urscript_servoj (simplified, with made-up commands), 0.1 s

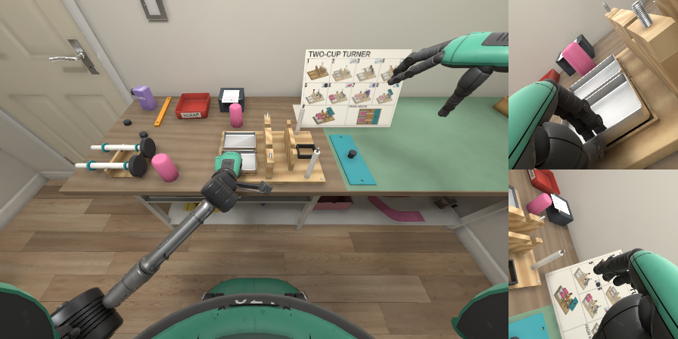R joints 20 59 22 119 81 -81 -27, 469 -348 313, 41 -6 -91, 67 69 26, 96, tips 15 -12 123, 21 106 124, 4 106 125, -13 107 122, -28 104 102. L joints 11 20 -40 120 -24 -67 48, 481 59 38, 40 0 -92, -92 1 -40, 0, tips 15 -41 123, 24 -55 125, 6 -55 126, -10 -43 56, -22 -42 51. Torso joints 267. Base. Head 0 46. Camera 123 0 495, 62 0 -78, 0 -100 0
right: servoj([0.3473, 1.0335, 0.3892, 2.0855, 1.4073, -1.4067, -0.4713])
right: rq_move(0)
right: set_thumb([0.015, -0.012, 0.123])
right: set_index([0.021, 0.106, 0.124])
right: set_middle([0.004, 0.106, 0.125])
right: set_ring([-0.013, 0.107, 0.122])
right: set_little([-0.028, 0.104, 0.102])
left: servoj([0.1925, 0.3509, -0.7013, 2.0986, -0.4190, -1.1773, 0.8439])
left: rq_move(255)
left: set_thumb([0.015, -0.041, 0.123])
left: set_index([0.024, -0.055, 0.125])
left: set_middle([0.006, -0.055, 0.126])
left: set_ring([-0.010, -0.043, 0.056])
left: set_little([-0.022, -0.042, 0.051])
set_torso([0.267])
set_base([0.000, 0.000, 0.0000])
set_head([-0.0001, 0.7997])

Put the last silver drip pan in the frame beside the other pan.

right: servoj([0.3485, 1.0341, 0.3877, 2.0843, 1.4075, -1.4063, -0.4714])
left: servoj([0.1919, 0.3504, -0.7020, 2.0939, -0.4197, -1.1759, 0.8454])
left: rq_move(254)
left: set_index([0.024, -0.055, 0.126])
left: set_little([-0.021, -0.041, 0.051])
set_base([0.000, 0.000, -0.0001])
